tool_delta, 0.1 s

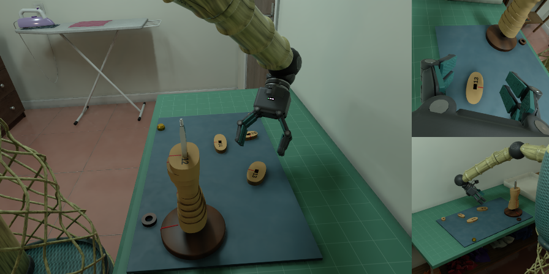R 116 394 563, -34 70 -63, -89 -1 46, 94. Camera 498, -3 54 84, 100 5 0

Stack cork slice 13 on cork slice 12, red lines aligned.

R467505509509499493500
